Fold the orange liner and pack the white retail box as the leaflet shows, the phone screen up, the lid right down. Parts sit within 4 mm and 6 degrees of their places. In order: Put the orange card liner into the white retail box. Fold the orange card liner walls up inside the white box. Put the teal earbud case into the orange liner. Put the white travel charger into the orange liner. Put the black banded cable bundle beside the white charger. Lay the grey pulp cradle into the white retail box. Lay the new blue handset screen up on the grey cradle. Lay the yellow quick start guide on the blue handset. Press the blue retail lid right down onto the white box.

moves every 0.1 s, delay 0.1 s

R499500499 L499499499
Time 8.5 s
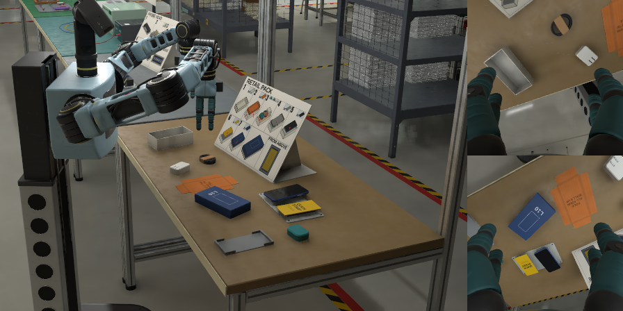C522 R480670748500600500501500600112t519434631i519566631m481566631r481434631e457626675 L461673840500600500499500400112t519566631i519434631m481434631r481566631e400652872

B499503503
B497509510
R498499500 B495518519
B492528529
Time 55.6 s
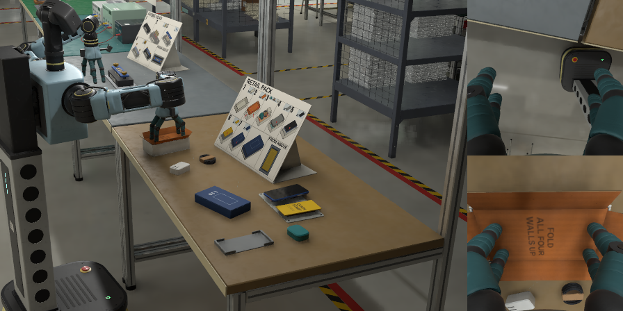C522 R438724856500600500583500555101t519441632i519558632m481559631r481443632e449659781 L353690939500600500553500415112t519566631i519434631m481434631r481566631e285668933

R499518499e500503503
R499520499e500503503
R499519499r500498500e500504503
R499510498
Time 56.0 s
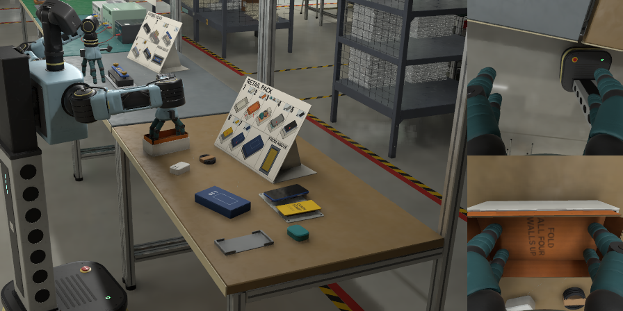C522 R438728856499600499583501555101t519441632i519558632m481559631r481443632e449660782 L353690940500600500553500415112t519566631i519434631m481434631r481566631e285668933

R497507498
R498507498
R498508499
R499508499
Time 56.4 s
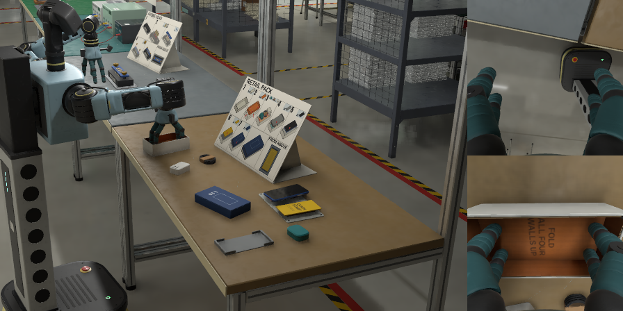C522 R438731856500600500583500555102t519441632i519559632m481559631r481442632e449661782 L353690940500600500553500415112t519566631i519434631m481434631r481566631e285669933

R499507499
R499507499
R498507499
R498508499
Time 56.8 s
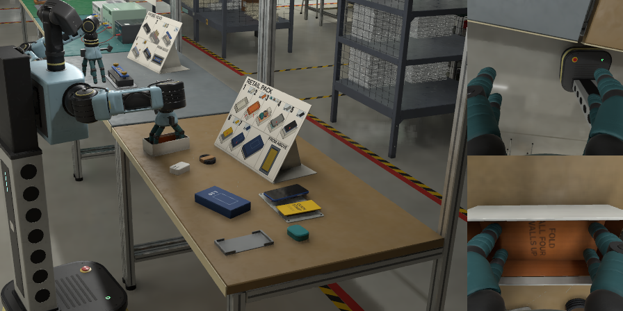C522 R438734856500600500583500555102t519441632i519559632m481559631r481441632e449662783 L353690940500600500553500415112t519566631i519434631m481434631r481566631e285668933

R498507499
R499506499
hold
hold
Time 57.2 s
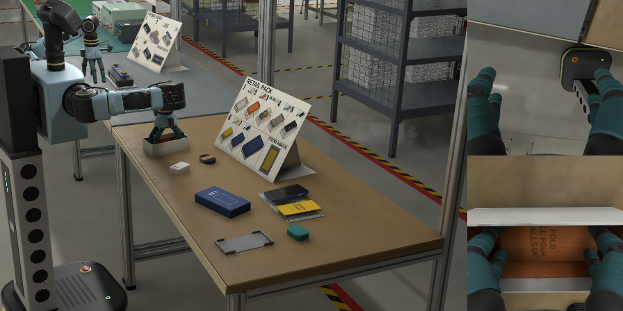C522 R437735856500600500583500555103t519441632i519560631m481559631r481441632e450663783 L353690940500600500553500415112t519566631i519434631m481434631r481566631e285668933

hold
R500489499
R500474499
R500457499
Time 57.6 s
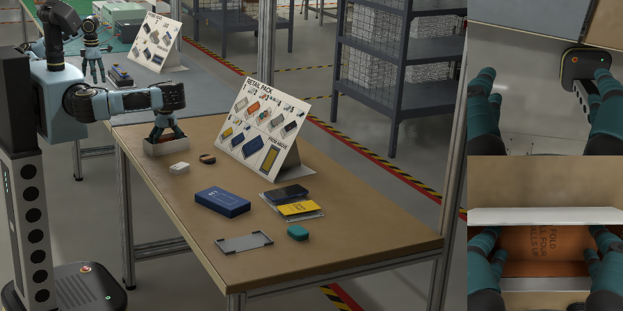C522 R437733857500600500583500555103t519441632i519559632m481559631r481441632e449662783 L354690940500600500553500415112t519566631i519434631m481434631r481566631e285669933

R499447499t500499500i500501500m500501500r500499500
R499448498e497477496
R499459498
R500475499
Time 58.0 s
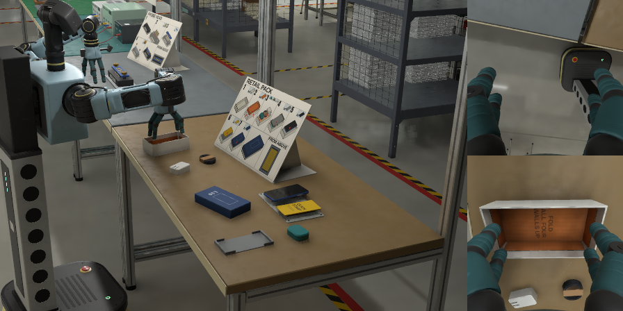C522 R437718856500600500583500555104t519440632i519560631m481560631r481440631e449655781 L353690940500600500553500415112t519566631i519434631m481434631r481566631e285668933

R500488499
hold
hold
hold
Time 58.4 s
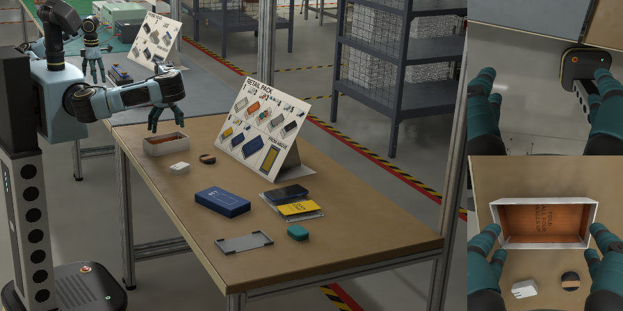C522 R437715856500600500583500555105t519440631i519560631m481560631r481440631e449654781 L354690940500600500553500415112t519566631i519434631m481434631r481566631e285668933

R499497498
R499494498
hold
hold
hold
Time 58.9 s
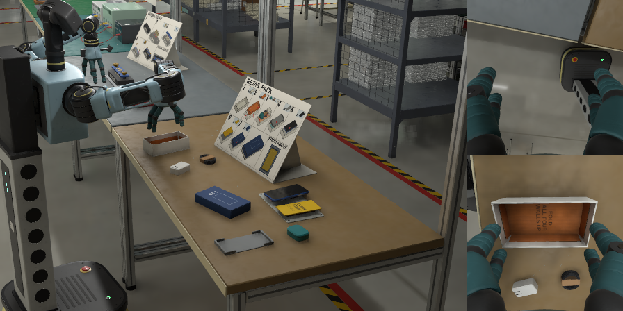C522 R437713856500600500583500555105t519440631i519560631m481560631r481440631e448654781 L354690940500600500553500415112t519566631i519434631m481434631r481566631e285668933

hold
B500499500
B501493500
B504481501
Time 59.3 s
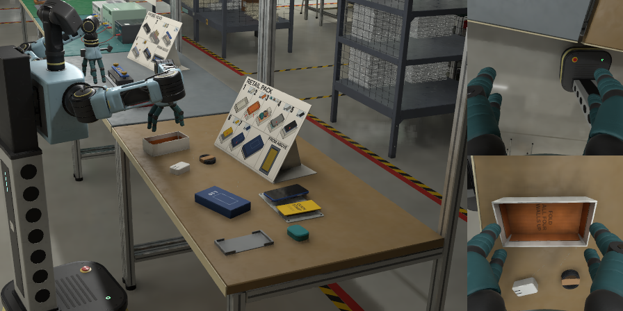C522 R437713856500600500583500555105t519440631i519560631m481560631r481440631e448654781 L354690940500600500553500415112t519566631i519434631m481434631r481566631e285668933

B507466501
R503500496501500500500 B509454502
B510445502
B512440502
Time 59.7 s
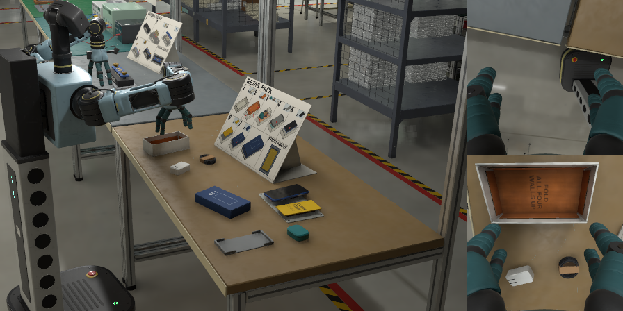C522 R450713843500600500583500556105t519440631i519560631m481560631r481440631e462654767 L366690926500600500554500416112t519566631i519434631m481434631r481566631e298668919

B512439502
B512441502
R499500500 B510446502
B509455502
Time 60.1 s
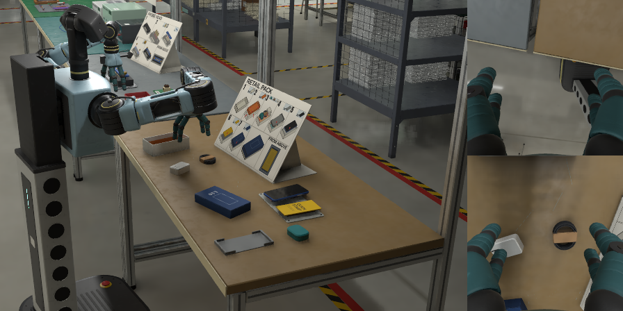C522 R465713827500600500583500556105t519440631i519560631m481560631r481440631e475653754 L381690910500600500554500416112t519566631i519434631m481434631r481566631e310668905

B506467501
B504481500
hold
hold
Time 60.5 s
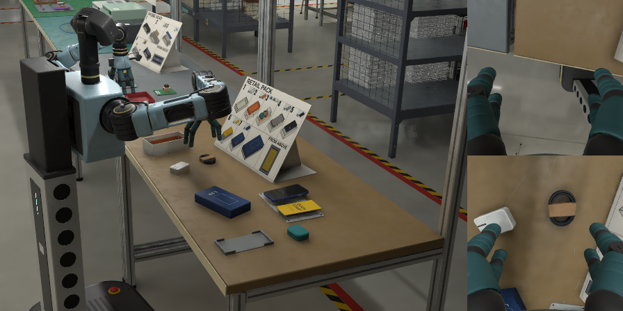C522 R474713818500600501583500556105t519440631i519560631m481560631r481440631e486654743 L390689900500600500554500416112t519566631i519434631m481434631r481566631e320668894

hold
hold
hold
R509500485500509500500
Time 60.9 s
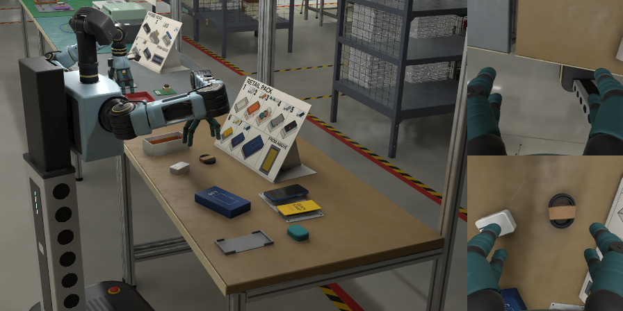C522 R473713819500600500583500556105t519440631i519560631m481560631r481440631e486654743 L389690901500600500554500416112t519566631i519434631m481434631r481566631e321668894

R518501472500519500500t500503500i500495501m500494501r500505501
R529501454500532500500i500497500m500497500r500502500
R538502441500541500500i500495501m500495501r500505501
R543502433500546500500t500502499i500498499m500499499r500502499e494504433
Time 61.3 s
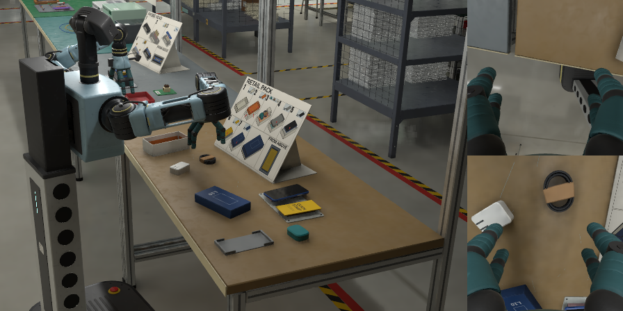C522 R481714808500600500595500532098t519443632i519557632m481556632r481443632e486655731 L389690901500600500554500416112t519566631i519434631m481434631r481566631e321668894

R546502430500549500500t500502500i500497500m500497500r500503500
R546502429500550500500t500503500i500498499m500499499r500501499
R546502429500551500500t500503501i500497501m500496501r500503501
R547503429499551500500t500503500i500498500m500498500r500502500
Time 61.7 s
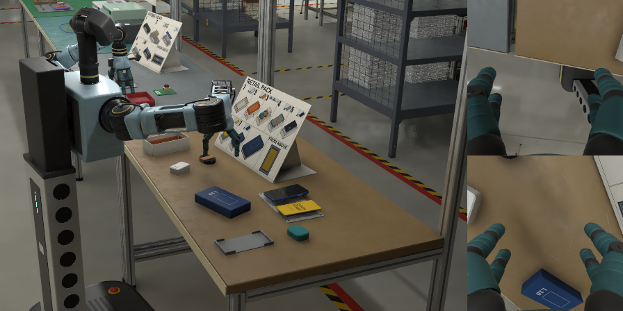C522 R493714789500600501599500487093t519445631i519554632m481554631r481446632e484656715 L389690901500600500554500416112t519566631i519434631m481434631r481566631e321669894

R548503429499551500500i500496500m500496500r500504500
R549503429499551500500t500502499i500498499m500498499r500502499
R550503430499552500500t500502500i500497500m500496500r500503500e479509465
R551503430499552500500t500503500i500498500m500499500r500502500
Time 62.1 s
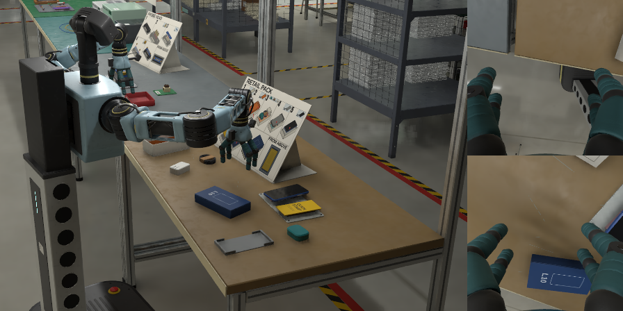C522 R508715768500600501578501437086t519448631i519551631m481551631r481449631e477661699 L389690901500600500554500416112t519566631i519434631m481434631r481566631e321668894

R551503431499552500500t500503500i500496500m500495500r500504500
R551503430499551500500t500503500i500498500m500498500r500502500
R549502430499551500500t500503500i500496500m500495500r500504500
R548502428499551499500i500498500m500499500r500502500
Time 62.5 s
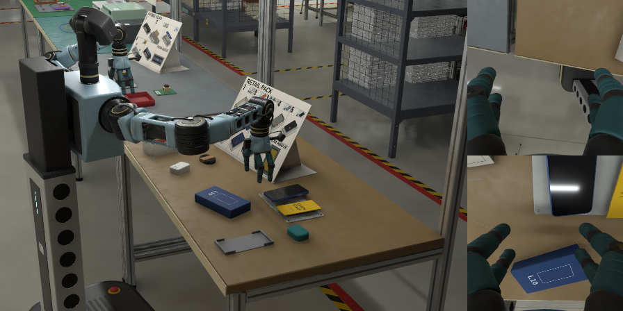C522 R526716744499600501527501404079t519452631i519548632m481547631r481452632e471664691 L389690901500600500554500416112t519566631i519434631m481434631r481566631e321668894

R545501427499551499500t500503500i500495500m500495500r500505500
R541501425499551499500i500498500m500498500r500502500
R538500423499551499500t500503500i500496500m500495500r500504500
R533500421499551499500t500503500i500498500m500499500r500502500
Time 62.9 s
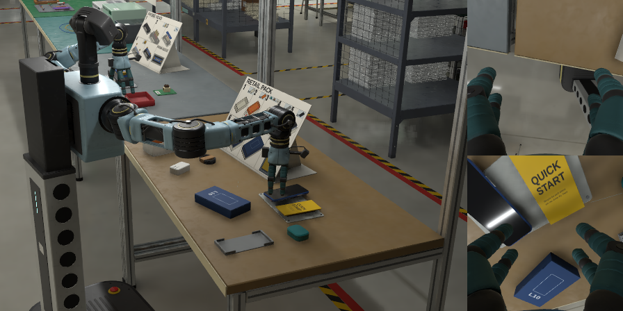C522 R538717725499600501480501402074t519455631i519544631m481544631r481455631e470665689 L389690901500600500554500416112t519566631i519434631m481434631r481566631e321668894

R529500420499550499500t500503500i500495500m500495500r500505500e503497505
R524500420499549499500t500503500i500498500m500499500r500502500e505496507
R520502423499546499500t500503500i500495500m500494500r500505500
R515510437498537499500t500501500i500500499m500499500r500500499
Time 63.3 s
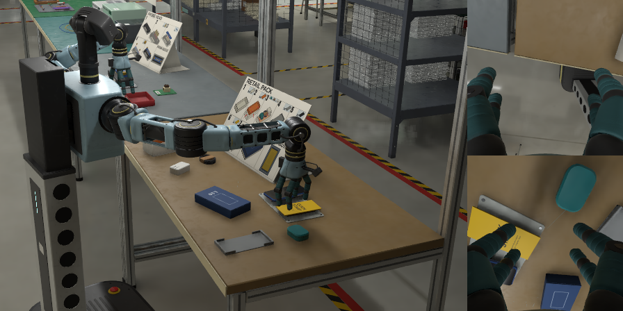C522 R547717700499600502433501426066t519458631i519541631m481541631r481459631e471665690 L389690901500600500554500416112t519566631i519434631m481434631r481566631e321668894

R510519453498526499500m500501500
R505527472498515499500i500501500m500502500r500499500
R503529485
R501522494
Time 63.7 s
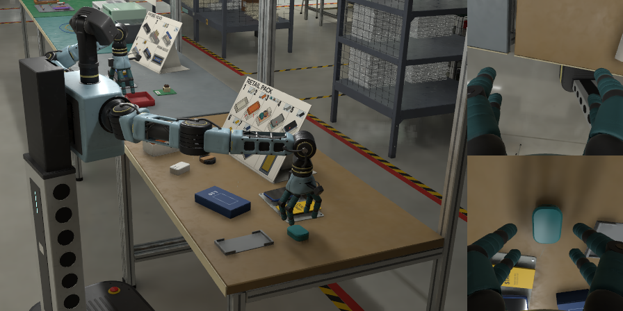C522 R550725686500600501414500448065t519459631i519541631m481540631r481459631e475666694 L389690901500600500554500416112t519566631i519434631m481434631r481566631e321668894

hold
hold
R499501500
hold
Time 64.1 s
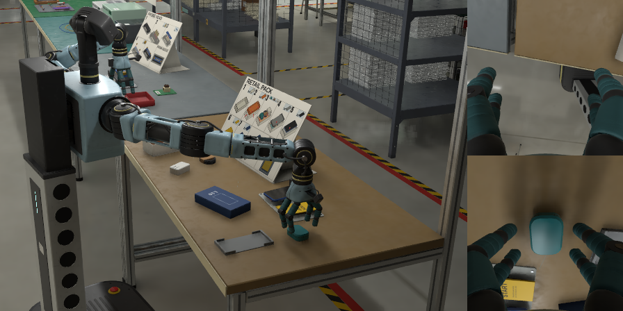C522 R551728685500600500414500449065t519459631i519541631m481540631r481459631e475667695 L389690901500600500554500416112t519566631i519434631m481434631r481566631e321668894

hold
hold
hold
R498499502
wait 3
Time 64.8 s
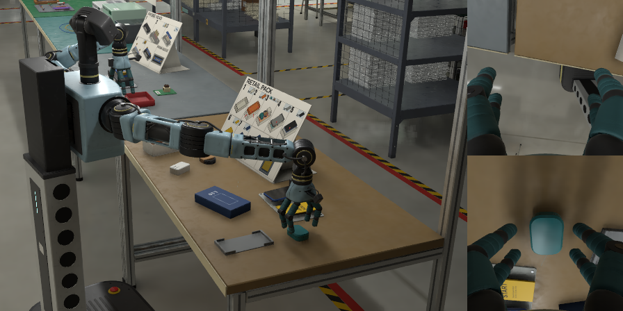C522 R551728685500600500414500449065t519459631i519541631m481540631r481459631e475667694 L389690901500600500554500416112t519566631i519434631m481434631r481566631e321668894

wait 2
R499501500
R498503501
R498506501
R498507501
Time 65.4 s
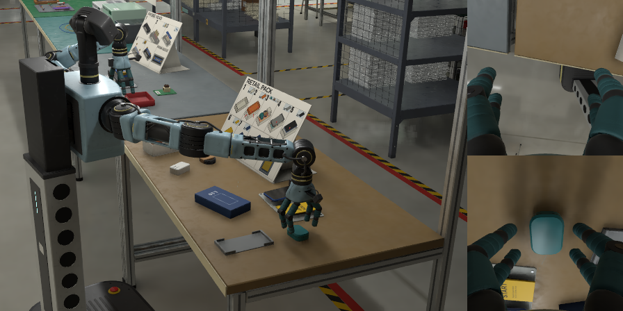C522 R550729686500600500414500449065t519459631i519541631m481540631r481459631e474667694 L389690901500600500554500416112t519566631i519434631m481434631r481566631e321668894

R498507500
R498507500
R499507500
R499507500
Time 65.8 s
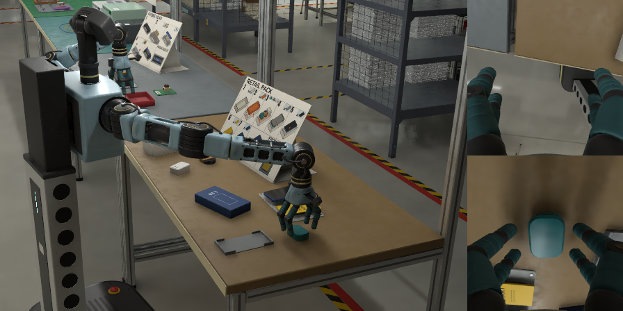C522 R550731686500600500414500449065t519459631i519541631m481540631r481459631e474668694 L389690901500600500554500416112t519566631i519434631m481434631r481566631e321668894

R499507500
R499507500
R499505500
R499503500
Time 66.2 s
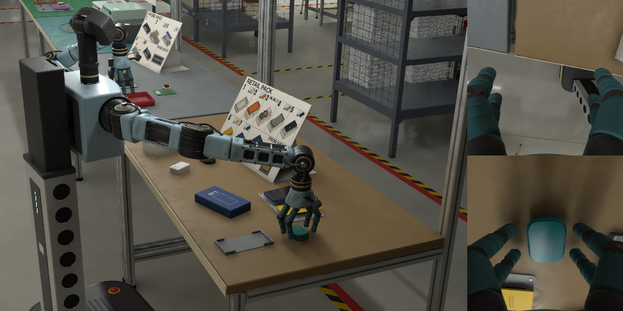C522 R550733686500600500414500449065t519459631i519541631m481540631r481459631e475669694 L389690901500600500554500416112t519566631i519434631m481434631r481566631e321668894

hold
hold
hold
Rt500508500i500492500m500492500r500508500
Rt500512500i500488500m500488500r500512500
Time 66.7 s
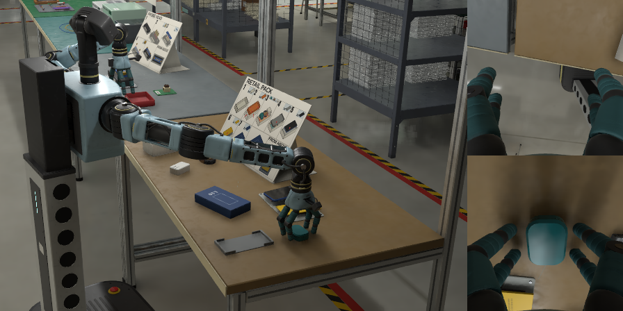C522 R550734686500600500414500449065t519459631i519540631m481540631r481459631e475669694 L389690901500600500554500416112t519566631i519434631m481434631r481566631e321668894

Rt500512500i500488500m500488500r500512500
Rt500502499i500497499m500497499r500503499
Rt500504499i500492498m500492498r500507498
Rt500508498i500487497m500488497r500512497
Rt500509498i500487497m500487497r500513497
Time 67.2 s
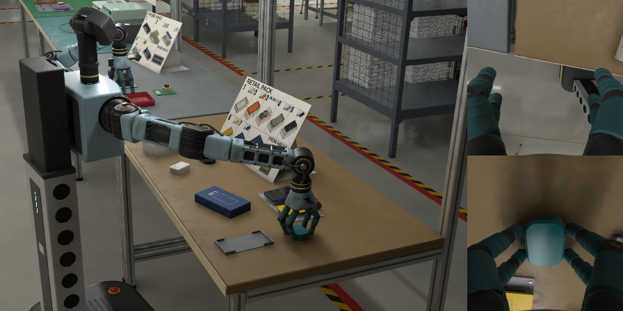C522 R550734686500600500414500449044t519470631i519530631m481530631r481470631e475669694 L389690901500600500554500416112t519566631i519434631m481434631r481566631e321668894

Rr500513498
hold
Rt500508499r500512498
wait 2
R499483500
R499467501
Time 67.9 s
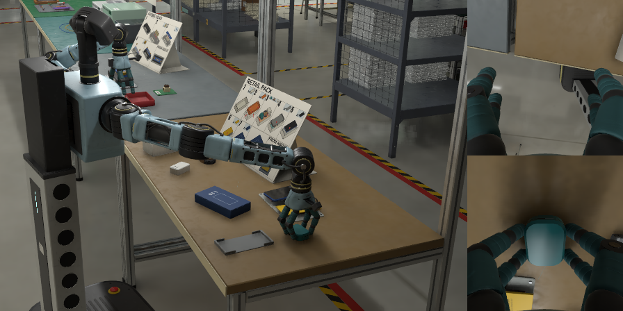C522 R550734686500600500414500449043t519471631i519530631m481530631r481470631e475669694 L389690901500600500554500416112t519566631i519434631m481434631r481566631e321668894

R497452508500498500500
R494448519500494500500
R489457539500484500500
R484471558500474501500
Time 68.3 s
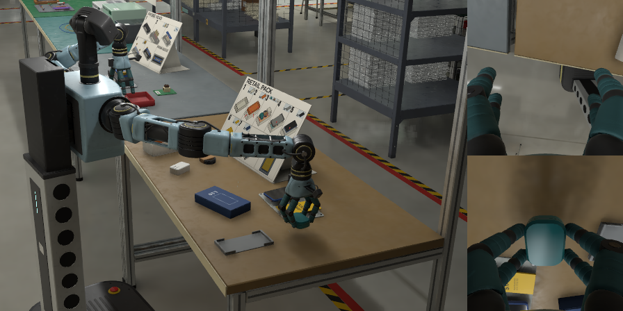C522 R550721689501600500416501446043t519471631i519530631m481530631r481470631e472665691 L389690901500600500554500416112t519566631i519434631m481434631r481566631e321668894

R479484573500467501500
R475492580500464501500e495496496
R470496581501463501500
R465498580501462501500
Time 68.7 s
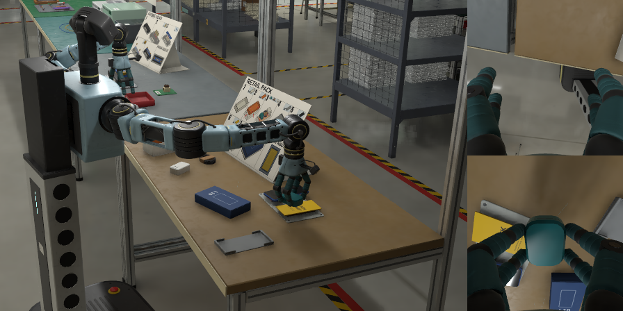C522 R544716710501600499438500422043t519471631i519530631m481530631r481470631e470664689 L389690901500600500555500416112t519566631i519434631m481434631r481566631e321668894

R459500577501461501500
R455500575501461501500
R451500573501461501500
R448499571501461501500
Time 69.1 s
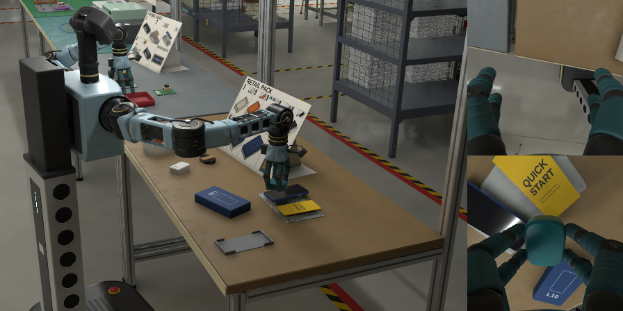C522 R533715734501600499474499403043t519471631i519530631m481530631r481470631e471664690 L389690901500600500554500416112t519566631i519434631m481434631r481566631e321668894

R444500569501461501500e507494510
R442500567501461501500e511492515
R440500566501461501500e513489519
R439500564501461502500
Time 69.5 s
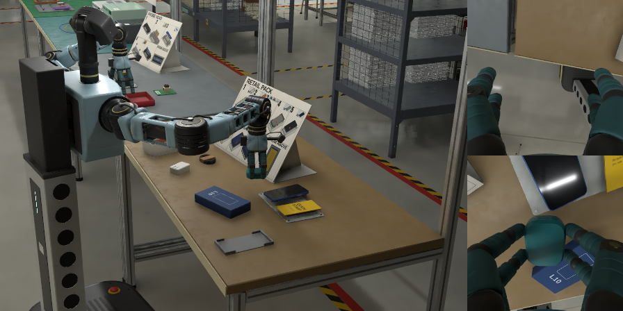C522 R519715753501600499510499401043t519471631i519530631m481530631r481470631e472663692 L389690901500600500554500416112t519566631i519434631m481434631r481566631e321668894

R439500563501462502500
R439500564501462502500
R440500565501462501500
R441500565500461501500
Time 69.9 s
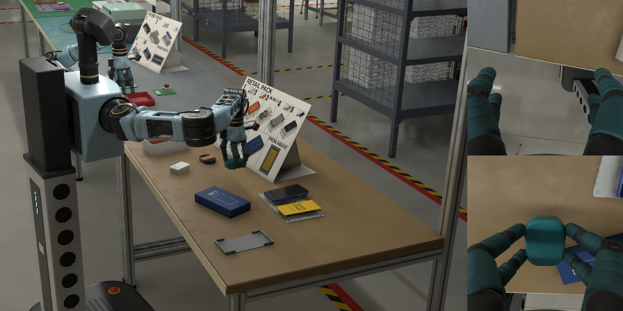C522 R501715773501600500549499413043t519471631i519530631m481530631r481470631e478660700 L389690901500600500554500416112t519566631i519434631m481434631r481566631e321668894

R442500566501461501500e520486560
R443500566501461501500e517487565
R443500567501461501500e512487572
R444500568501461501500
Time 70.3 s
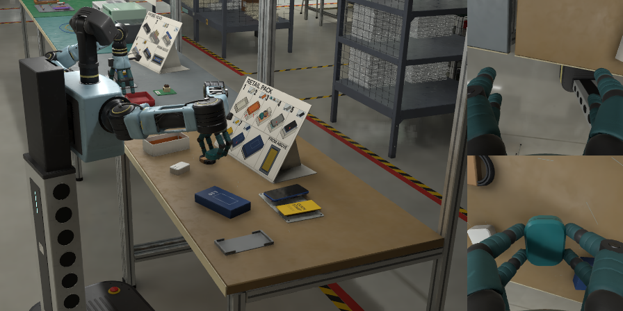C522 R484715794501600499580499440043t519471631i519530631m481530631r481470631e484655717 L389690901500600500554500416112t519566631i519434631m481434631r481566631e321668894

R444500568501461501500
R444500568501461501500
R443500568501461501500e488500579
R443500567501461501500e480501579
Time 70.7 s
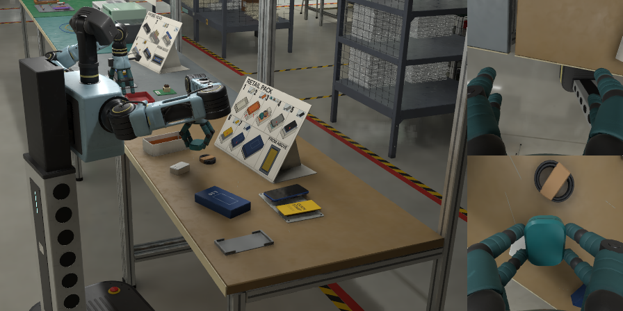C522 R465715817501600499598499482043t519471631i519530631m481530631r481470631e485653747 L389690901500600500554500416112t519566631i519434631m481434631r481566631e321668894

R442500566501460501500e473502577
R442500565501460501500
R441500563501461501500
R443501559501464501500
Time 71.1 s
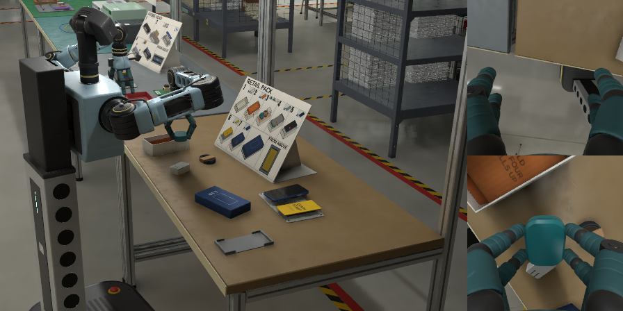C522 R449715838501600499597500524043t519471631i519530631m481530631r481470631e476654771 L389690901500600500554500416112t519566631i519434631m481434631r481566631e321668894

R453507547502471501500
R466513533502479501500
R480513518502487500500
R490509508
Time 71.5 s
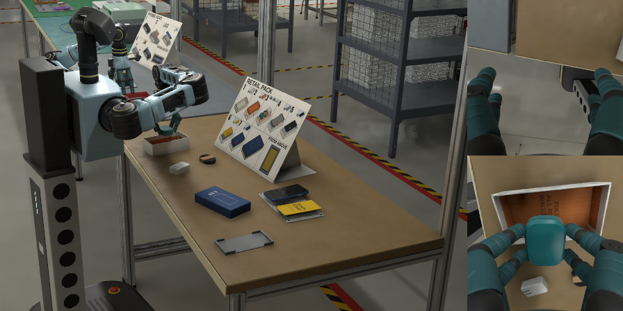C522 R435717853500600499586500552043t519471631i519530631m481530631r481470631e466658784 L389690901500600500554500416112t519566631i519434631m481434631r481566631e321668894

R495504502501497500500
hold
hold
hold
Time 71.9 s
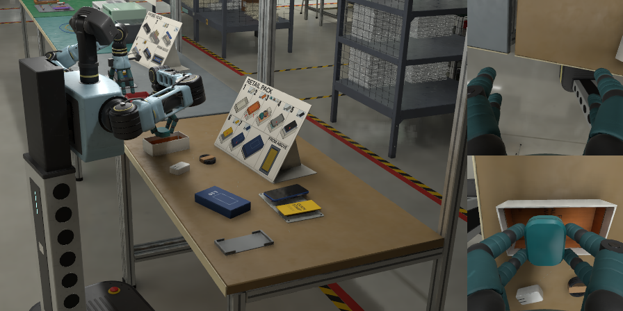C522 R433719855500600500583500555043t519471631i519530631m481530631r481470631e465658785 L389690901500600500554500416112t519566631i519434631m481434631r481566631e321668894

hold
hold
R500499498
hold
R501500498
R500500498
R500500498
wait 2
R500507497501500501500
R500515497e502505499
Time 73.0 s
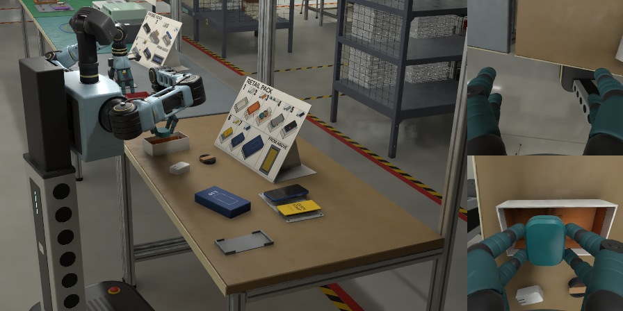C522 R433719854500600500583500555043t519471631i519530631m481530631r481470631e466658785 L389690901500600500554500416112t519566631i519434631m481434631r481566631e321668894

R500523497e502508499
R500526497
R499526498
R499524498
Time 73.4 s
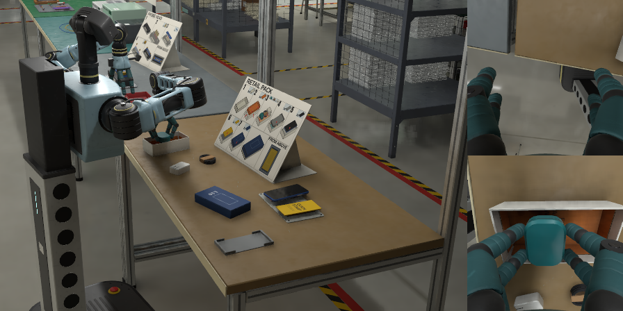C522 R434725854499600501583500555043t519471631i519530631m481530631r481470631e466660784 L389690901500600500554500416112t519566631i519434631m481434631r481566631e321668894

R499520498
R500516498
R499510499
hold
